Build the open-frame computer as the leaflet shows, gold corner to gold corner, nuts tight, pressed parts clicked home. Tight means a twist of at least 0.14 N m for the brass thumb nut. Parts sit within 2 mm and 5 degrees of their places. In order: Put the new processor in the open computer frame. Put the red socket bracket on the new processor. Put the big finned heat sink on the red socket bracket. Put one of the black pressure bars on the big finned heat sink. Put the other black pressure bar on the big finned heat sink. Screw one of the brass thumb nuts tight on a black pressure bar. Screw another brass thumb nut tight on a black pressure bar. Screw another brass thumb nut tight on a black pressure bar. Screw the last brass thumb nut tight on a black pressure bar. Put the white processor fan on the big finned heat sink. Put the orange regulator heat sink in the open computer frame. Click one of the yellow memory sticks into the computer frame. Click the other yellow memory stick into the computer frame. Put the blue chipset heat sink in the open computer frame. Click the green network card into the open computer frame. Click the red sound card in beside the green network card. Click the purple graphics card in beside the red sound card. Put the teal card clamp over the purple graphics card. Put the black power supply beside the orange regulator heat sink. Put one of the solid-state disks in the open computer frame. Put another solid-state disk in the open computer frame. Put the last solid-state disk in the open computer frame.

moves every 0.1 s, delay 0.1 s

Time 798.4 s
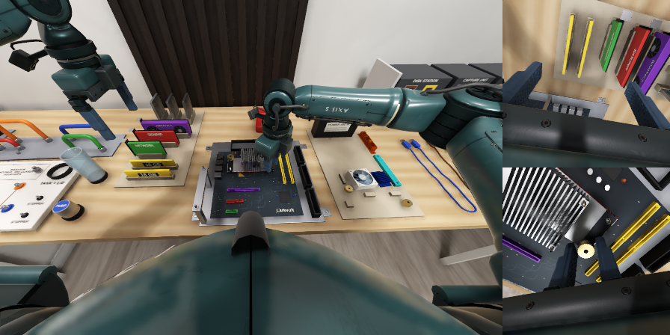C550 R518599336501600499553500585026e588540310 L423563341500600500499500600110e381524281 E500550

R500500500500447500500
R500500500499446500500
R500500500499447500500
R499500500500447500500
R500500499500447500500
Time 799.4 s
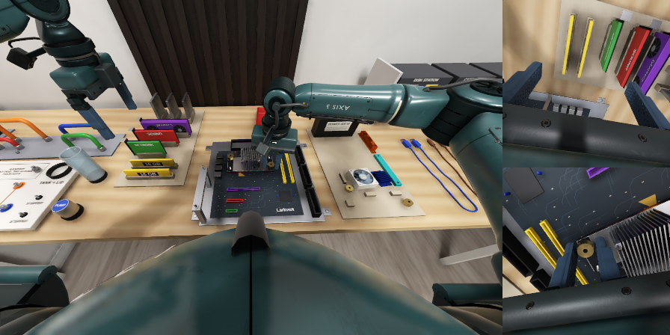C550 R518598336501600500401501510026e588538310 L423562341500600500499500600110e381524281 E500550

R500500500500447500500
R500500500500447500500
R500500500500447500500
R500500500500459500500
R500500500500480500500
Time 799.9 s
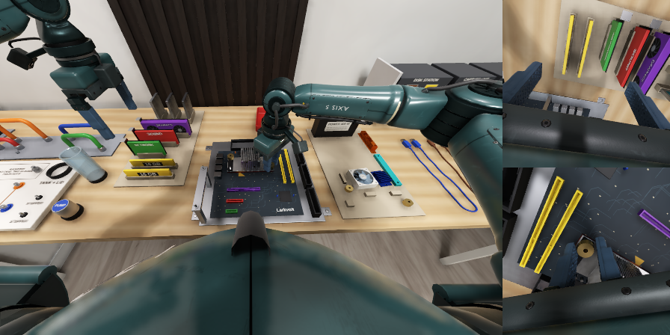C550 R518599336501600499437500422026e588538311 L423562341500600500499500600110e381524282 E500550

hold
hold
R500500500500500500487
hold
hold
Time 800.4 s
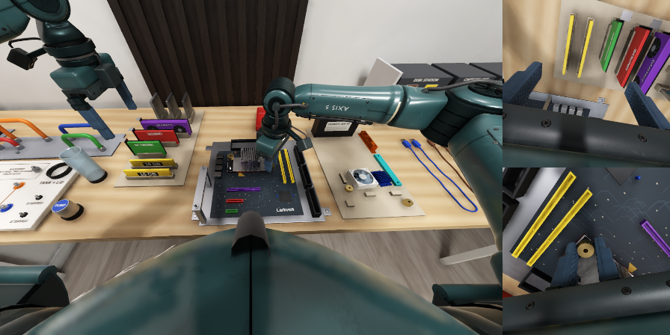C550 R518599336501600499445500416019e588538311 L423562341500600500499500600110e381524282 E500550

hold
R500500500500513500500
R500500500500534500493
R500500500500548500504e500498500
R500500500500553500500
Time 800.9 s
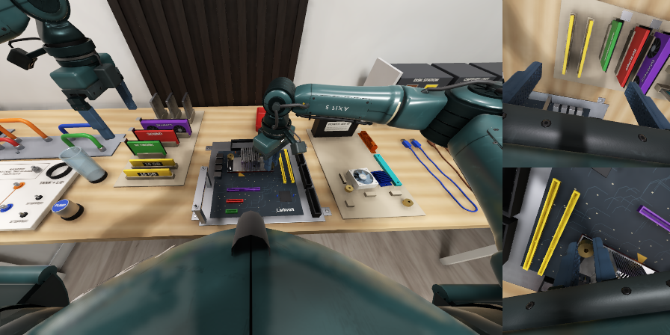C550 R518599336501600499421501439018e588539310 L423562341500600500499500600110e381524281 E500550

R500499500500553500500
R500499500500553500500
R500499500501553500500
R499499500501553500500
R499499500500553500500
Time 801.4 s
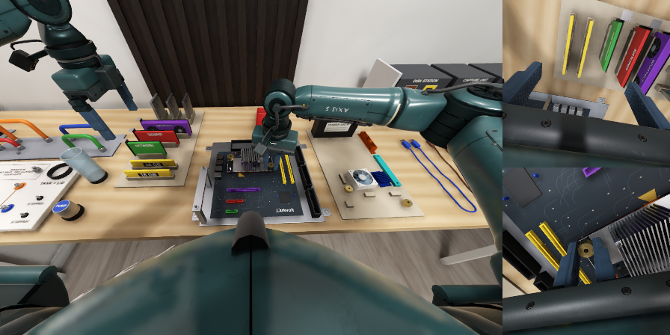C550 R518599336501600500406501535018e588539310 L423563341500600500499500600110e381524281 E500550

R499499500500554500500e498497501
R499499500500553500500
R499499500500553500500
R499499500500553500500
R499499500500553500500
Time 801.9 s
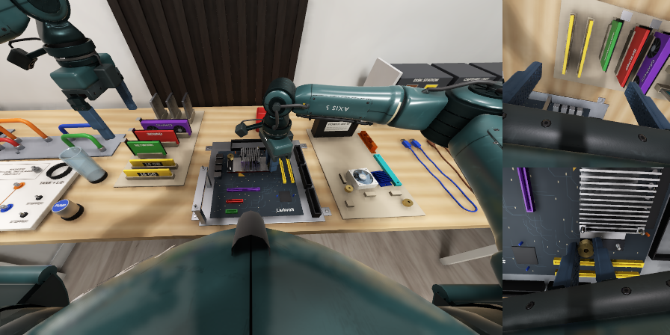C550 R518599336501600499481501598018e588539310 L423562341500600500499500600110e381524281 E500550

R499499500501554500500
R499499500501554500500
R499499500500553500500
R499499501500553500500
R499499501501553500500e500498500
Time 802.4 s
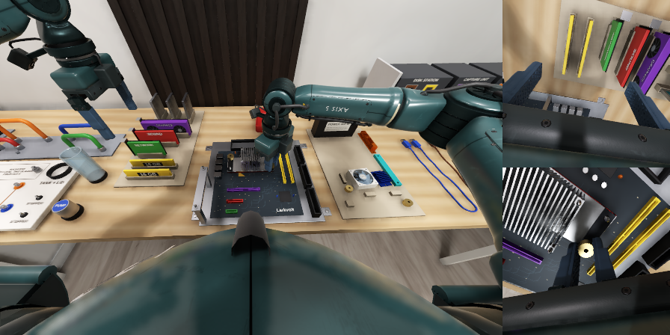C550 R518599336501600499573500568018e588540310 L423562341500600500499500600110e381524281 E500550

R499499501501554500500
R499499501501553500500
R499499501501553500500
R499499501501553500500
R500499501500553500500e500499500
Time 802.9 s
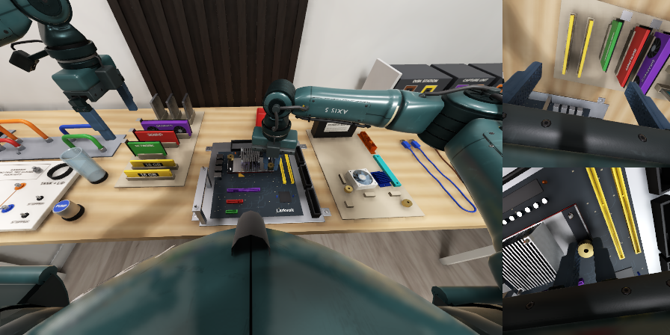C550 R518600336501600499596499473018e588541310 L423563341500600500499500600110e381524281 E500550

R500499501500553500500
R500499501501554500500
R500499501501554500500
R500499501500553500500e498498501
R500499500500541500500
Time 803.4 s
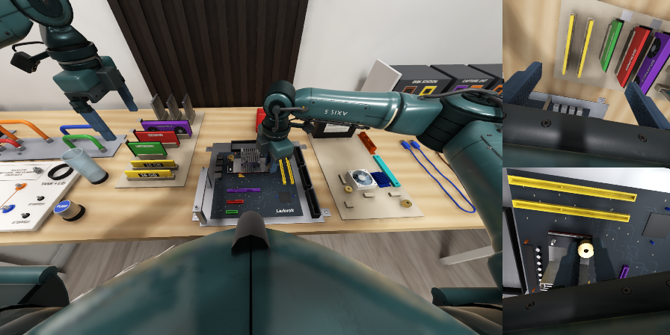C550 R518600336501600499528499404018e588542310 L423563341500600500499500600110e381524281 E500550

R500499500500520500500
hold
hold
R500499500500499500510
R500499500500500500507
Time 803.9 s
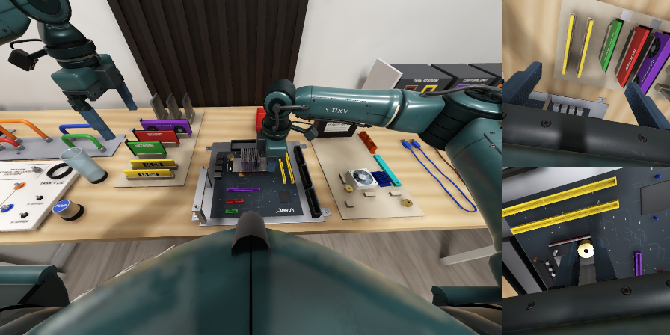C550 R518599336501600499501499400019e588540310 L423562341500600500499500600110e381524281 E500550

hold
R500500500
R500500500500496500500
R500500500500477500500
R500500500500457500500
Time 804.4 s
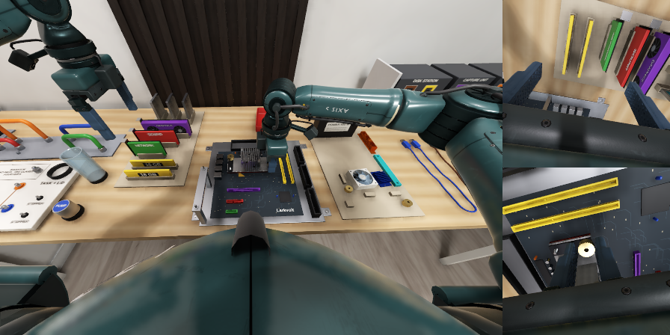C550 R518599336501600499508499400025e588540310 L423563341500600500499500600110e381524281 E500550

R500500500500449500500
R500500500500447500500
R500500500500447500500
R500500500500446500500
R500500500500446500500
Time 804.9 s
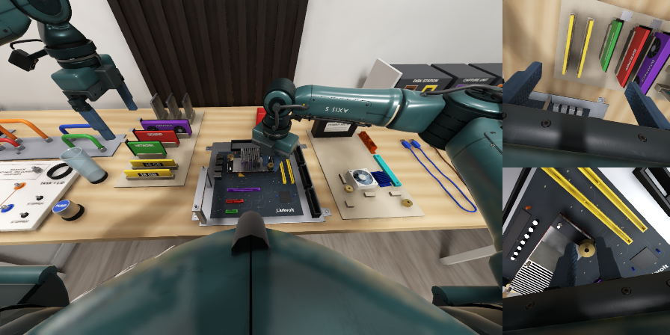C550 R518599336501600499587499451025e588540310 L423563341500600500499500600110e381524281 E500550

R500500500500447500500
R500500500500447500500
R500500500500447500500
R500500500500447500500
R500500500500447500500e500497500
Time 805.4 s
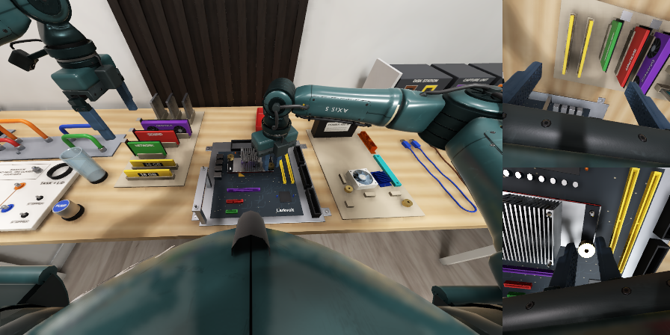C550 R518599336501600499588499548025e588540310 L423563341500600500499500600110e381524281 E500550

R500500500500447500500
R500500500500447500500
R500501500499446500500
R500500500499446500500
R500500500500447500500
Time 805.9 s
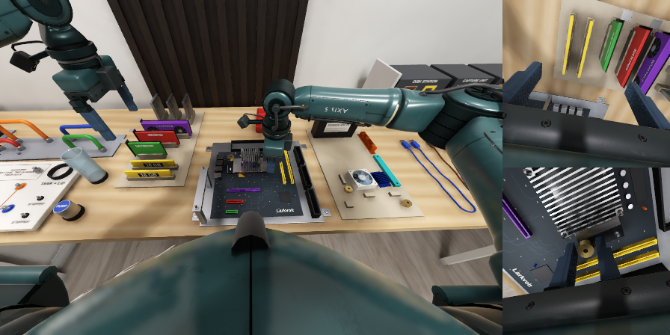C550 R518600336501600499505501600025e588540310 L423563341500600500499500600110e381524281 E500550

R500500500500447500500
R500500500500447500500
R500500500500447500500
R500500500499447500500
R500500500499447500500
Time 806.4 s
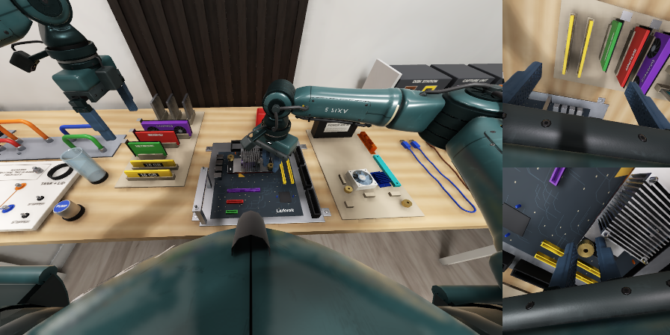C550 R518600336502600500418501557025e588540310 L423563341500600500499500600110e381524281 E500550

R500500500500447500500
R500500500500447500500
R500500500499447500500
R500500500499447500500
R500500500500447500500e501495500
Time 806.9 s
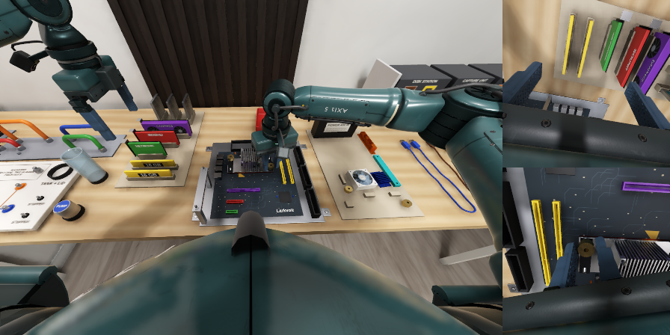C550 R518600336502600499408501461025e588540310 L423563341500600500499500600110e381524281 E500550

R500500500500450500500
R500500500500469500500
R500500500500490500500
hold
R500500500500500500487
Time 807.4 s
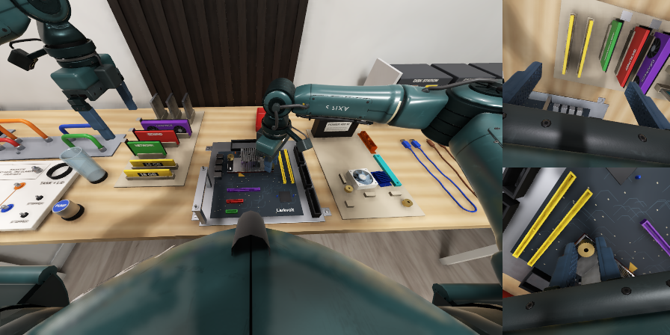C550 R518599336501600499445500417025e588538311 L423562341500600500499500600110e381524281 E500550

hold
hold
hold
R500500500500504500500
R500500500500523500494
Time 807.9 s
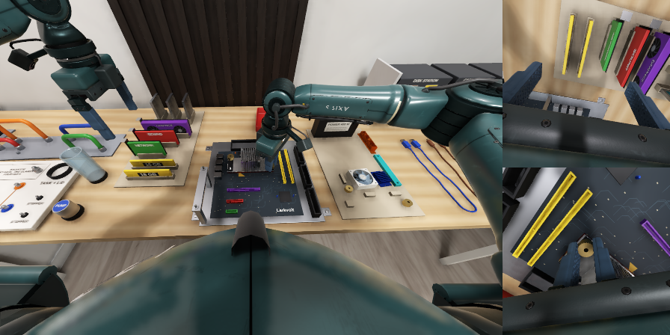C550 R518599336501600499444500417018e588538311 L423562341500600500499500600110e381524281 E500550

R500500500500543500500
R500500500500551500500
R500500500500552500500
R500500500500553500500
R500500500500554500500
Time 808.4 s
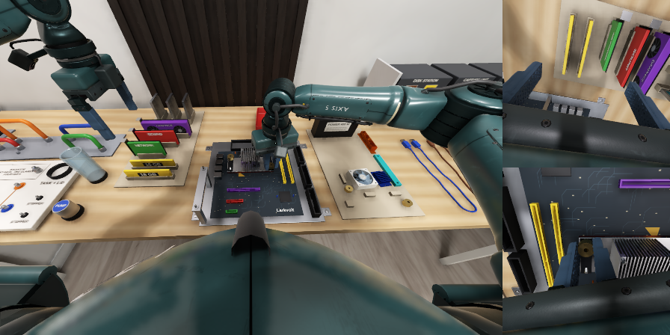C550 R518599336501600499401501485018e588539310 L423562341500600500499500600110e381524281 E500550

R499500500500553500500
R499500500500553500500
R499500500501553500500e500498500
R499500500500553499500
R499500500500553500500
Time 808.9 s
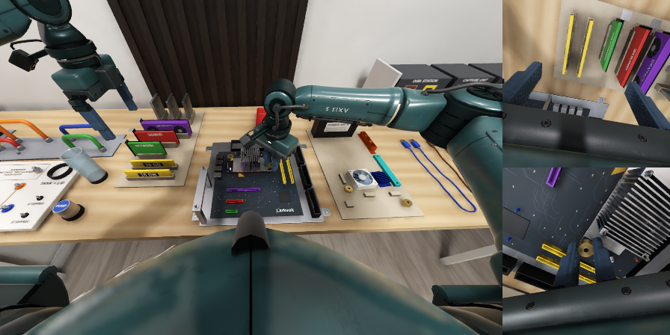C550 R518600336501600499436501576018e588540310 L423563341500600500499500600110e381524281 E500550

R499499500500554500500
R499499500501554500500
R499499500501553500500e501497500
R499499500500553500500
R499499500500553500500
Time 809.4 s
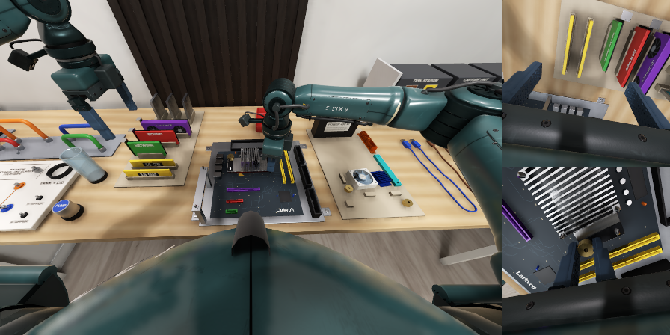C550 R519599336501600499531501595018e588538310 L423562341500600500499500600110e381523281 E500550

R499499501501553500500
R499499501501553500500
R499499501501554500500
R499499501501554500500
R499499501501553500500
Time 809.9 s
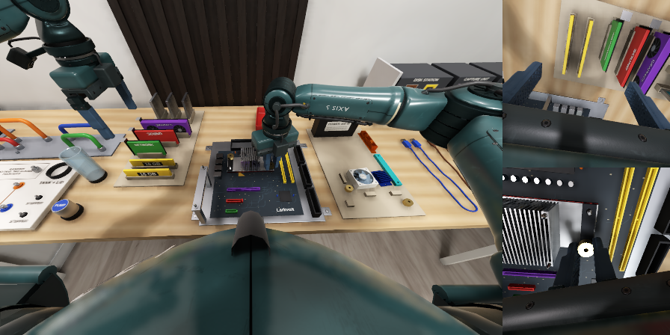C550 R518599336501600499597499523018e588539310 L423562341500600500499500600110e381524282 E500550

R499499501501553500500
R500499501501554500500
R500499501500553500500e500497500
R500499501500553499500
R500499501500554499500
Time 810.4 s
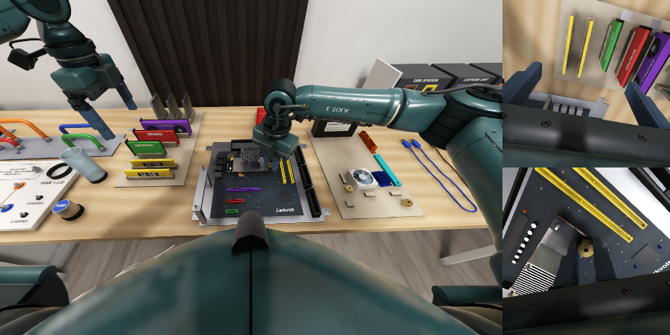C550 R518600336501600499571499430018e588540310 L423562341500600500499500600110e381524281 E500550

R500499501500554500500
R500499501501550500500
R500499501501531500500
R500499500500510500500
hold
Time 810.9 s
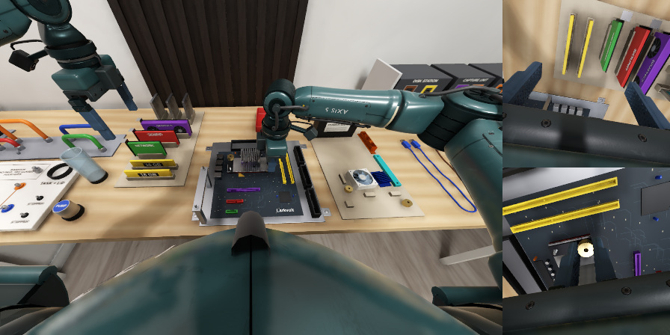C550 R518600336501600499501499400018e588541310 L423563341500600500499500600110e381524281 E500550

R500499500500500500500
R500499500500500500510
R500499500500500500507
hold
hold
R500500500500496500500
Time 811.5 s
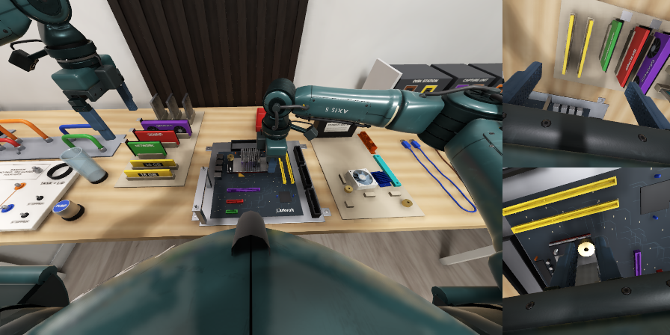C550 R518599336501600499501499400025e588541310 L423563341500600500499500600110e381524281 E500550

R500500500500477500500
R500500500500458500500
R500500500500449500500
R500500500500447500500
R500500500500447500500
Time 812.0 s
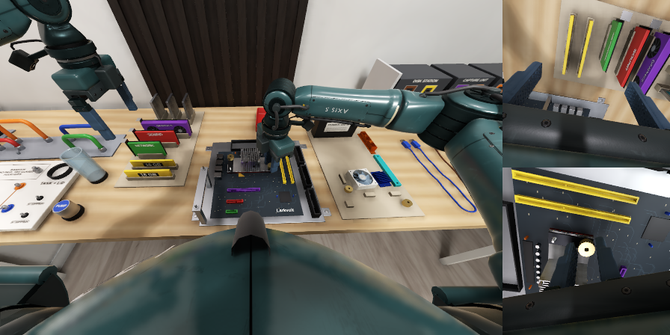C550 R518599336501600499552499414025e588541310 L423563341500600500499500600110e381524281 E500550

R500500500500447500500
R500500500500446500500
R500500500500447500500
R500500500500447500500e500497500
R500500500500446500500
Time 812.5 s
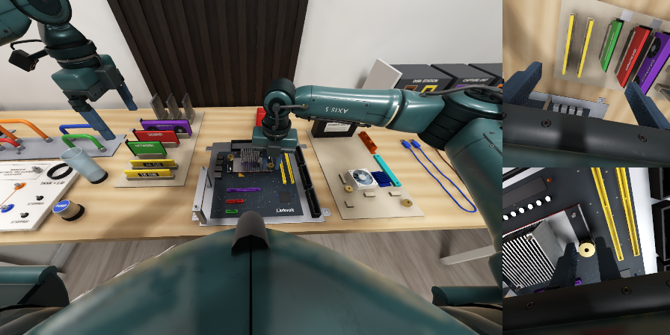C550 R518599336501600499600499499025e588540310 L423563341500600500499500600110e381524281 E500550

R500501500500447500500
R500501500500447500500
R500500500500447500500
R500500500500447500500
R500500500499447500500
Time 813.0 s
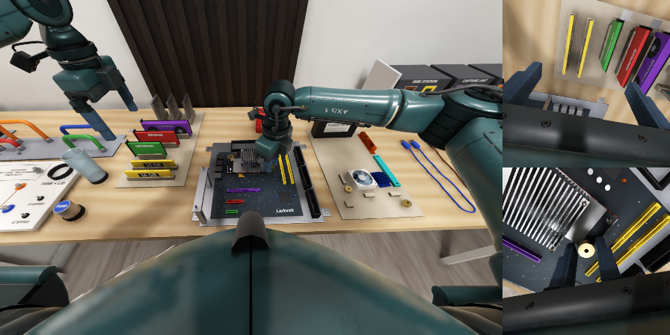C550 R518600336501600500554500584025e588540310 L423563341500600500499500600110e381524281 E500550

R500500500499447500500
R500500500500447500500
R500500500500446500500
R500500500500447500500
R500500500500447500500
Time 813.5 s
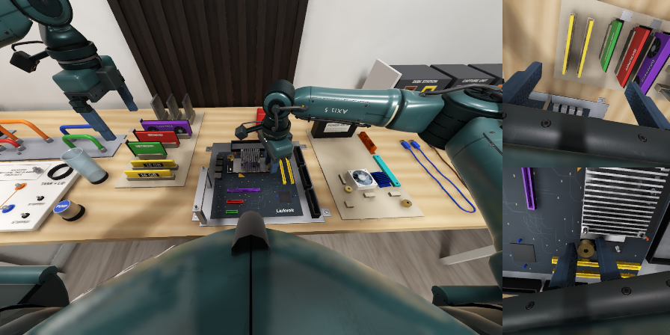C550 R518600336501600499456501590025e588540310 L423563341500600500499500600110e381524281 E500550

R500500500499447500500
R500500500499447500500
R500500500500447500500
R500500500500447500500
R500500500500447500500
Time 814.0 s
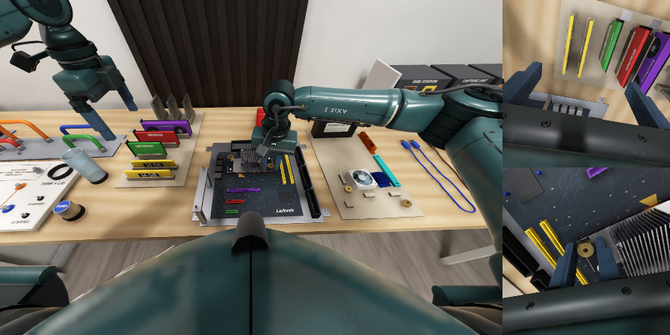C550 R518600336501600499401502510025e588540310 L423563341500600500499500600110e381524281 E500550

R500500500500447500500
R500500500499447500500e499495501
R500500500499450500500
R500499500500469500500
hold
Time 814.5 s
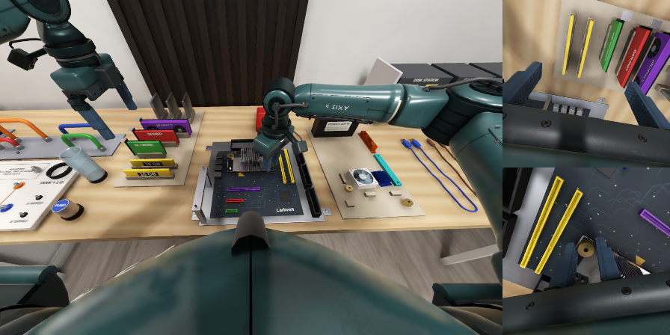C550 R518599336501600499437500422025e588538311 L423562341500600500499500600110e381524281 E500550

R500500500500499500500
R500501500500500500487
hold
hold
hold
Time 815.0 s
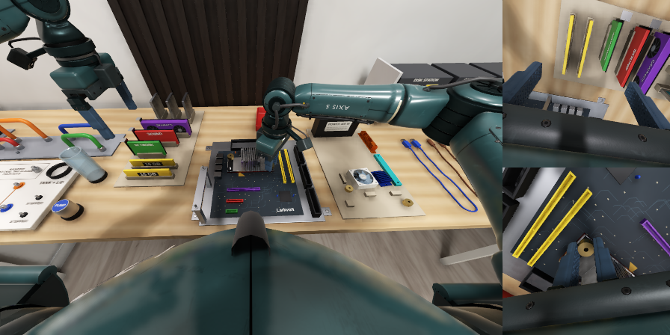C550 R518599336501600499445500417019e588538311 L423562341500600500499500600110e381524282 E500550

R500500500500504500500
R500500500500521500493
R500500500500540500504
R500500500500548500500
R500500500500550500500
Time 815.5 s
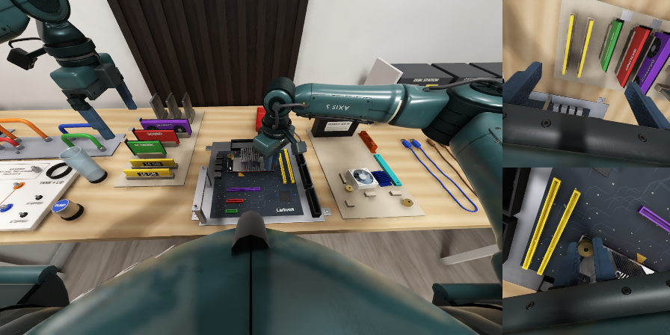C550 R518599336501600499421500438018e588538310 L423562341500600500499500600110e381524281 E500550

R500500500500550500500
R500500499500550500500
R500500499500549500500
R499500499500550500500
R499500500500550500500
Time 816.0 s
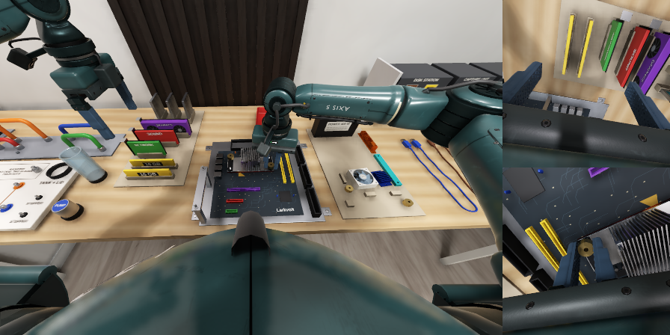C550 R518599336501600499404501528018e588539310 L423562341500600500499500600110e381524281 E500550

R499500500500549500500e500498500
R499500500500550500500
R499500500500550500500
R499500500500550500500
R499500500500550500500
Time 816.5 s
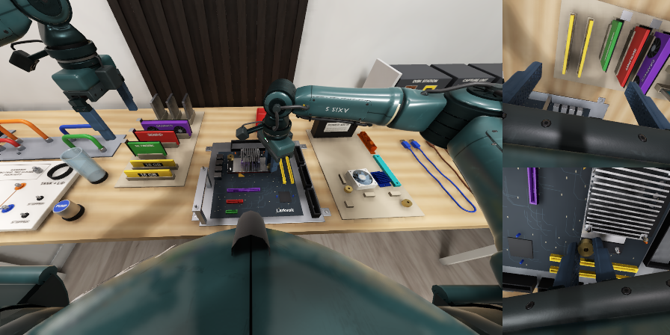C550 R519600336501600499467501594018e588539310 L423563341500600500499500600110e381524281 E500550

R499500500500551500500
R499500500500551500500e498497501
R500500500500550500500
R500499500500551500500
R500499500500551499500
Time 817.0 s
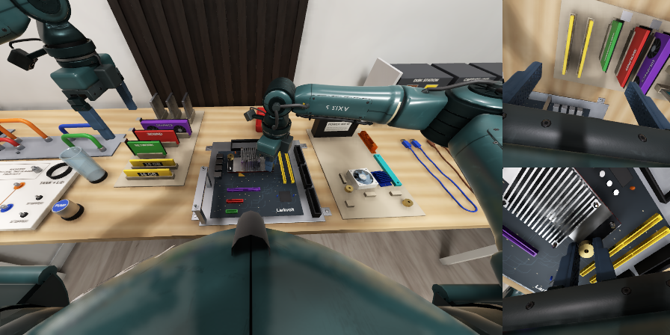C550 R518599336501600499557500582019e588538310 L423562341500600500499500600110e381524281 E500550

R500500500500547499500
R500500500500530500500
hold
hold
hold
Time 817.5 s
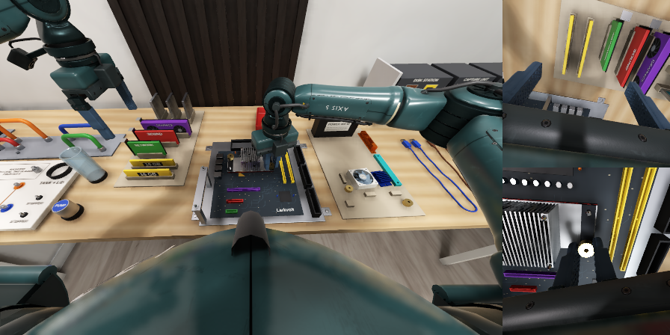C550 R518599336501600499595499531019e588539310 L423562341500600500499500600110e381524281 E500550

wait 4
R500501500501518500500
R500501500501532500500
R500501499500523500500
R499500500499509500500
hold
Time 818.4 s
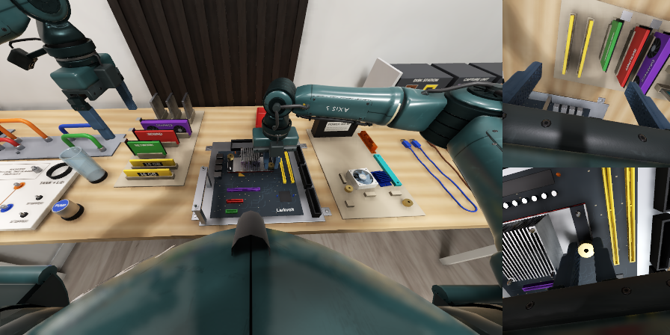C550 R518599336501600500600499502018e588539310 L423562341500600500499500600110e381524282 E500550

hold
R499500500501500500510
R499500500501500500506
hold
hold
